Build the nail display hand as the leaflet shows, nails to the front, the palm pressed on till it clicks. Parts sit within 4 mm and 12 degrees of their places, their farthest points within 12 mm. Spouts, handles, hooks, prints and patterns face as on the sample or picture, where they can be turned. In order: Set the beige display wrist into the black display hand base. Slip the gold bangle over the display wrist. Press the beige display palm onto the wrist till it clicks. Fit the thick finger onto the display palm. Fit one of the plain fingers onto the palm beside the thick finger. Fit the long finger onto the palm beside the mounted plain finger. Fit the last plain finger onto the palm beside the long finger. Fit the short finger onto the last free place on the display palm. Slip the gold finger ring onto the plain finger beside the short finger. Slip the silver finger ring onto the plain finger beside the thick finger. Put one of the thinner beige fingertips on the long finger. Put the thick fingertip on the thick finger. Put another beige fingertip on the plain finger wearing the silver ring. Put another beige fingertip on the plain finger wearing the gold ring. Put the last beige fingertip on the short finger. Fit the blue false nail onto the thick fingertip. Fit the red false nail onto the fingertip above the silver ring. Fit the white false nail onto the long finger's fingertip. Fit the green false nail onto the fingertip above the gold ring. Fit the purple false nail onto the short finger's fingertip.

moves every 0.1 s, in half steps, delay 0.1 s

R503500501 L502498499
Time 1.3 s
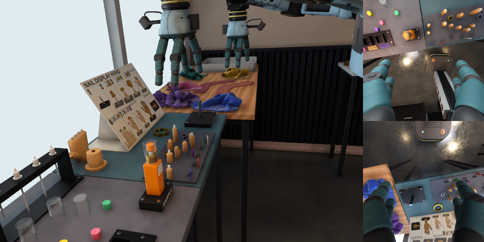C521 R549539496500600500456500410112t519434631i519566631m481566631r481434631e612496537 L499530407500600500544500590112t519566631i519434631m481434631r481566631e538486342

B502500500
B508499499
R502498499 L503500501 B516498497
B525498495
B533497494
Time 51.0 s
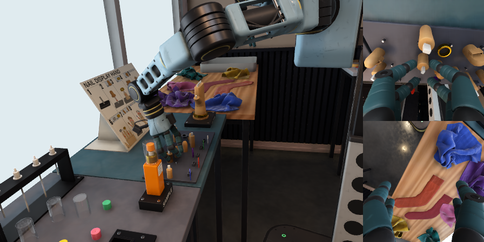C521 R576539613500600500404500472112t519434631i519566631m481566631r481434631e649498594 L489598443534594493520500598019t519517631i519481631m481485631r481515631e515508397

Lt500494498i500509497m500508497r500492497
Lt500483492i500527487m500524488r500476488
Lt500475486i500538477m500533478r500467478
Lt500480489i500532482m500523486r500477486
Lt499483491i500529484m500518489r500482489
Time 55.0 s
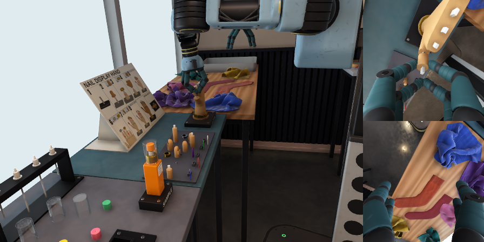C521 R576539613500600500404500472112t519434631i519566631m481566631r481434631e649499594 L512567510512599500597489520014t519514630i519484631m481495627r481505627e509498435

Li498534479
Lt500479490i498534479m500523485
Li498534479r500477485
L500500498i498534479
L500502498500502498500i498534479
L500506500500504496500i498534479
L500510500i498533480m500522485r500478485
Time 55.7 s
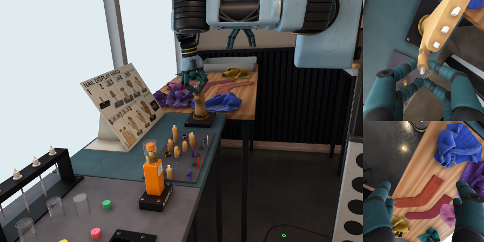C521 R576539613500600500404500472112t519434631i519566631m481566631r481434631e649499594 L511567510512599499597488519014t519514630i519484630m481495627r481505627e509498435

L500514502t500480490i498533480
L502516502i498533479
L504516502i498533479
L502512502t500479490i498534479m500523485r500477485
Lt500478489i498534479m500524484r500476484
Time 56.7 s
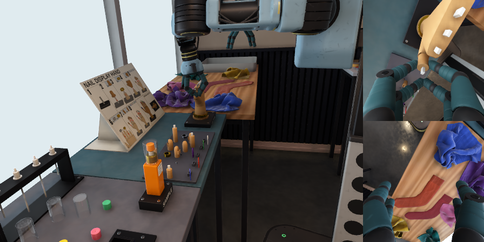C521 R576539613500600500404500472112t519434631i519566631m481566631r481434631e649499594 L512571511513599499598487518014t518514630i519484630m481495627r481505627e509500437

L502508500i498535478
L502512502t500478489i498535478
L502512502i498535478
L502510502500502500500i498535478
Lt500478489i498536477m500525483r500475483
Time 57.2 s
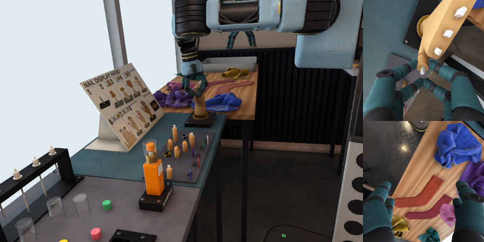C521 R576539612500600500404500472112t519434631i519566631m481566631r481434631e649499594 L512571512513599500598487518013t519514630i519484630m481495627r481505627e509501437

Li498536476m500525482r500475482
Lt500477489i498536476
Li498537476m500526482r500474482
Lt500476488i498537475m500526481r500474481
L502506500i498537475
L500504500t500482492i498530484m500521487r500479487
L500502500t500494498i499511496m500507496r500493496
Lt500501500i500499500m500499500r500501500
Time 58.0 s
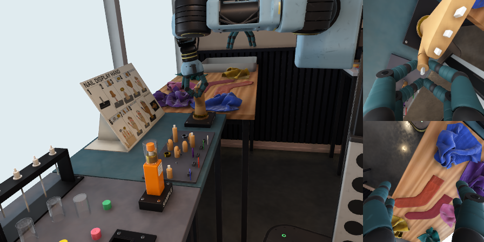C521 R576539613500600500404500472112t519434631i519566631m481566631r481434631e649499594 L512571512513599500598487517014t519514630i519484630m481495627r481505627e509501437

Lt500503500i500497500m500497500r500503500
Lt500504500i500495500m500495500r500505500
L502502498t500506501i500494501m500490502r500510502
Lt500506501m500489503r500511503
Lt500502501i500499501m500490503r500509503
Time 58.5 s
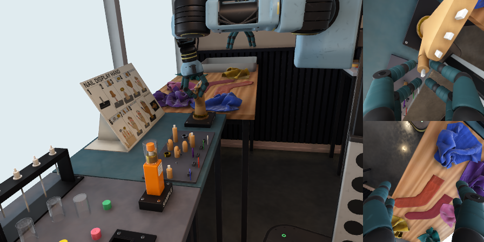C521 R576539613500600500404500472112t519434631i519566631m481566631r481434631e649499594 L512572512514599499598487517026t518520631i519478631m481488629r481513629e509501437

L502496494i500501500r500506502
L500486492m500496501r500504501
L498472488
L496458484
L495452478m500499500
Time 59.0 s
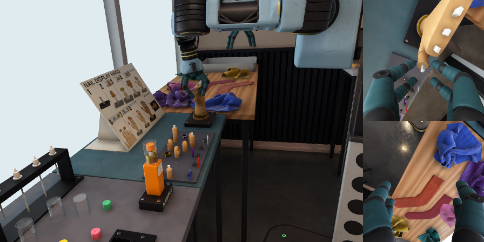C521 R576539613500600500404500472112t519434631i519566631m481566631r481434631e649499594 L511569511513599499598487517027t518521631i519478631m481479631r481521631e509500436

L497462470498500500500
L495478458494500502500
L492502436488500502500
L487520412482500503500
L485534392478502505500e498500450
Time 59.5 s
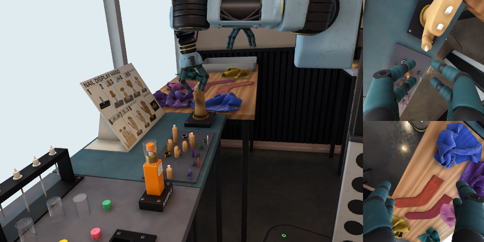C521 R576539613500600500404500472112t519434631i519566631m481566631r481434631e649499594 L510564502512599495598489518027t518521631i519478631m481479631r481521631e508497430

L484542382474502505500e500500446
L484546378474502505500
L486550378472502505500
L486548384474502505500
L489546396476502505500
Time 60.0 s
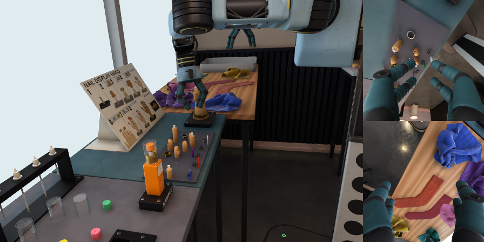C521 R576539613500600500404500472112t519434631i519566631m481566631r481434631e649498594 L506573477509597477598495518027t518521631i519478631m481479631r481521631e509497418

L491536418482502505500
L494526442486502502500
L497514468492500502500
hold
hold
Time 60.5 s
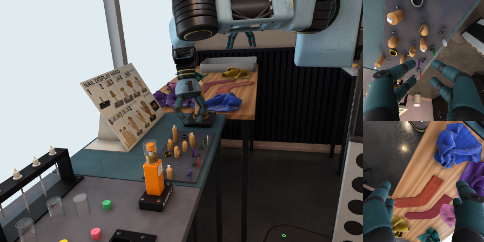C521 R576539613500600500404500472112t519434631i519566631m481566631r481434631e649498594 L505580463506594467599500517027t518521631i519478631m481479631r481521631e510500410

hold
hold
L502514496
L502530498
L502546498
L502552500
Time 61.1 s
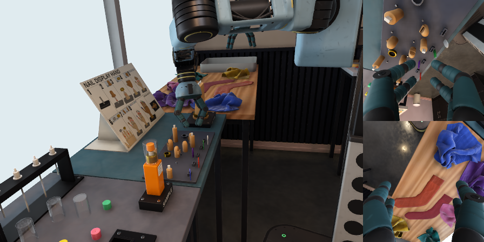C521 R576539613500600500404500472112t519434631i519566631m481566631r481434631e649498594 L505583463506594466598500517027t518521631i519478631m481479631r481521631e510501411

L502550498
L502546498
L502540498
L502536498
Le498502510
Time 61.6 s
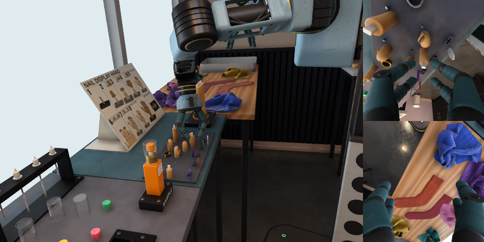C521 R576539613500600500404500472112t519434631i519566631m481566631r481434631e649498594 L505593463506594466598500517027t518521631i519478631m481479631r481521631e509505414

L500510498
hold
L502500498t500494500i500506500m500506500r500495500
Li500510500m500510500
Lt500494500i500505500m500505500r500495500
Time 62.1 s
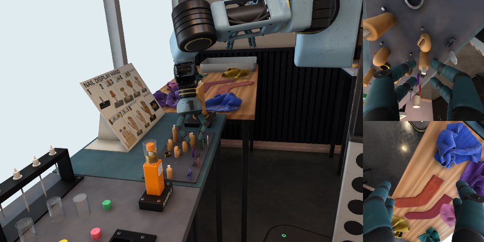C521 R576539613500600500404500472112t519434631i519566631m481566631r481434631e649498594 L505595463506594466598500517021t518518631i519481631m481481631r481519631e509506415

Lt500494500i500505500m500505500r500495500
Lt500499500i500500499m500503500r500495500
Lt500498499i500503499m500502499r500499499
Lt500487494i500521491m500518492r500483492
Lt500476487i500535480m500531480r500469481
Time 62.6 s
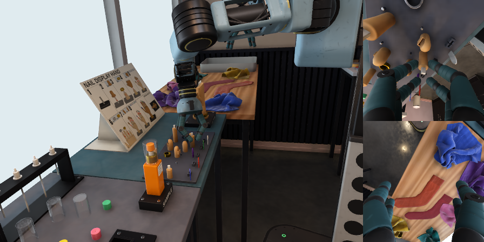C521 R576539613500600500404500472112t519434631i519566631m481566631r481434631e649498594 L505595463506594467598500517014t518515631i519484631m481488631r481513630e509506415

Lt500471483i500541471m500536473r500464474
Lt500473484i500540472m500529477r500471478
Lm500529478
Li500540471r500471478
Li500541470m500530477r500470478
hold
L500496498
L500484498
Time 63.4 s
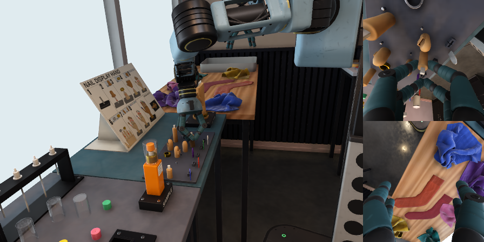C521 R576539613500600500404500472112t519434631i519566631m481566631r481434631e649498594 L505595463506594467598500517010t518512630i519486631m481496627r481505627e509506415

L502466500
L502442502500496500500
L504420508500490500500
L507400522498478500500
L511388538498466500500
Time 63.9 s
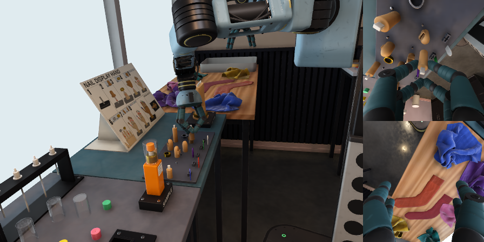C521 R576539613500600500404500472112t519434631i519566631m481566631r481434631e649498594 L505587464506594467598500519010t518512630i519486631m481496627r481505627e509502413

L516386554498450500500
L518390567498438502500
L523398581498428502500
L525408589498422500500e498466560
L525422595498418500500
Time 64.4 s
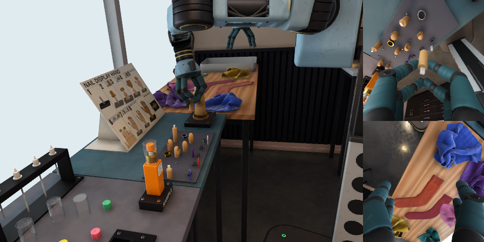C521 R576539613500600500404500472112t519434631i519566631m481566631r481434631e649498594 L508564476517594470585502553010t518512630i519486631m481496627r481505627e509495418

L525434597498418500500
L525448601498418500500
L525458603500418502500
L525472609500418502500i500541469m500530476r500470477
L524484613500420502500
